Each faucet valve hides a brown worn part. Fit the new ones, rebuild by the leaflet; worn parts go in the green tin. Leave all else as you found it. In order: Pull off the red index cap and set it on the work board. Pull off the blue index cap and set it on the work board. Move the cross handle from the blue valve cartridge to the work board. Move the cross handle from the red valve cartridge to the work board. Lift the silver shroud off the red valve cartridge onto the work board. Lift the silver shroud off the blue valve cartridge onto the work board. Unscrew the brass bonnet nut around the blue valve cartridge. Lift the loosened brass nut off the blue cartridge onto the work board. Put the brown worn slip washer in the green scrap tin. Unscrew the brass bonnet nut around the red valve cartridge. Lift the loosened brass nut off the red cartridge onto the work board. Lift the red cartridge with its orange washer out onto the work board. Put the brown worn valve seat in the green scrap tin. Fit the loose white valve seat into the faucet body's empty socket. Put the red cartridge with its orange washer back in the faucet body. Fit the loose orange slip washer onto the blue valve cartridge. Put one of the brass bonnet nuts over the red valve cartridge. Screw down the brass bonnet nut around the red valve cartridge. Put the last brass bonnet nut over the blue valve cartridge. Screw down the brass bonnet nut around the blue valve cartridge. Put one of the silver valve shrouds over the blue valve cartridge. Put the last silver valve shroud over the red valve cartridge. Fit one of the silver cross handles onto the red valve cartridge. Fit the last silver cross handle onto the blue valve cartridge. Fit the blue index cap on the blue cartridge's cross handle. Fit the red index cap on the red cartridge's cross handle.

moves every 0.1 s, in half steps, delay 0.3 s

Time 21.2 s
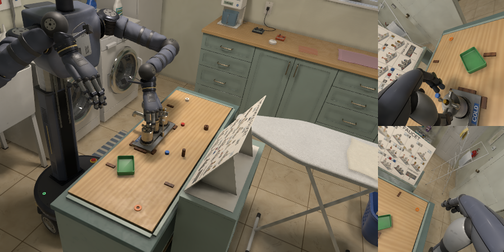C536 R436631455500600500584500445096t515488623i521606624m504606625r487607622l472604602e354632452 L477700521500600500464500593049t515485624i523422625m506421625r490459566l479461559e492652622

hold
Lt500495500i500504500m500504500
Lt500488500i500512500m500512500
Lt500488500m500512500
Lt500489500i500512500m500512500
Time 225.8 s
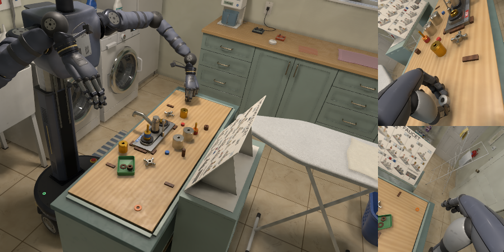C536 R436631455500600500584500445096t515488623i521606624m504606625r487607622l472604602e354632452 L523724628500600500480500598015t515469624i524440625m507438625r490460562l479461556e464638693

L483444459
L472458435t500496499l500499500
L464468419r499499501
L461474409t500497499
L461478407e528518476
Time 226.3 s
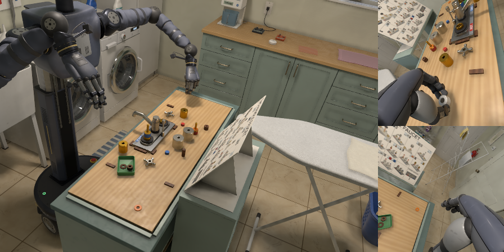C536 R436631455500600500584500445096t515488623i521606624m504606625r487607622l472604602e354632452 L520709622500600500480500598016t515470624i524439625m507438625r491459559l479460554e463634694

L459484405
L459486403
L458494404
L459494405
L458498404
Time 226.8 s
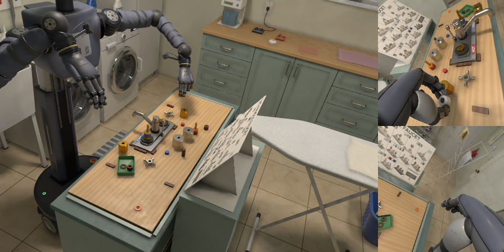C536 R436631455500600500584500445096t515488623i521606624m504606625r487607622l472604602e354632452 L511703601500600500480500598017t515470624i524440625m507438625r490458560l478460554e468637690

L458502404
L459510405
L461516407
L466524420
L474532442
